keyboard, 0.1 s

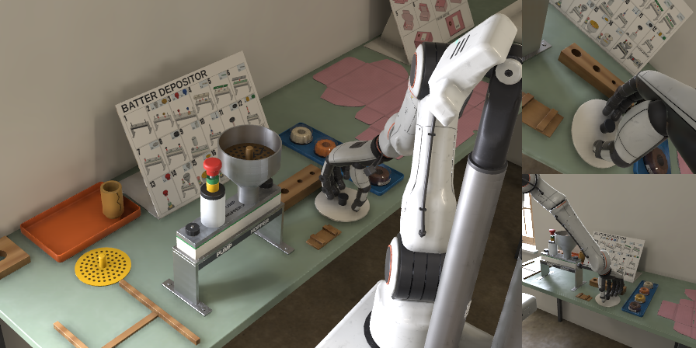R 249 1242 1578, 0 100 3, -75 -2 66, 51, tips 21 26 176, 30 98 178, 6 99 178, -18 98 173, -39 101 155. Base. Camera 1276, 2 60 80, 100 -3 0

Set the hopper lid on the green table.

> a1 r11 s1 x3 thumb 0 3 0
